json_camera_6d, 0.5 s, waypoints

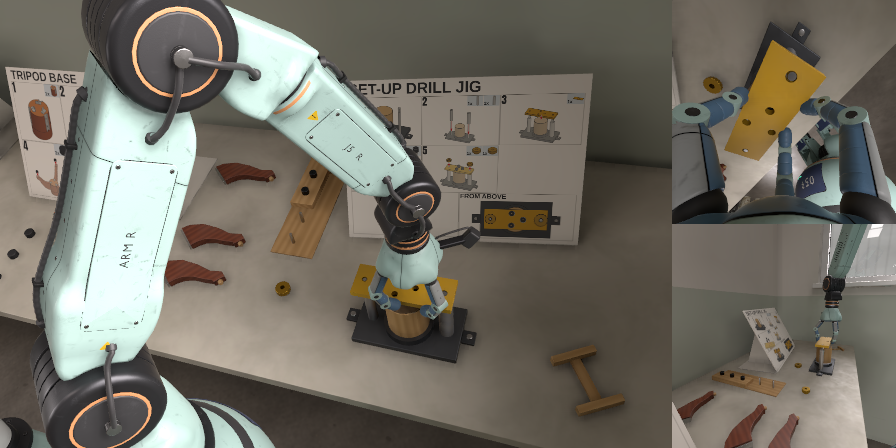R 118 113 911, 15 63 76, -31 76 -57, 55, tips 0 -51 146, 23 15 145, -23 15 145. Base. Camera 904, -17 -64 -75
{"arm": {"position": [0.118, 0.113, 0.911], "rotation": [0.938, 0.153, -0.310, -0.311, 0.763, -0.567], "gripper": 0.055, "thumb": [0.000, -0.051, 0.146], "index": [0.023, 0.015, 0.145], "middle": [-0.023, 0.015, 0.145]}, "base": [0.000, 0.000, 0.000]}

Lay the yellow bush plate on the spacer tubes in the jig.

{"arm": {"position": [0.120, 0.120, 0.920], "rotation": [0.938, 0.154, -0.310, -0.312, 0.764, -0.565], "gripper": 0.039, "thumb": [0.000, -0.028, 0.143], "index": [0.023, 0.001, 0.142], "middle": [-0.024, 0.001, 0.143]}, "base": [0.000, 0.000, 0.000]}
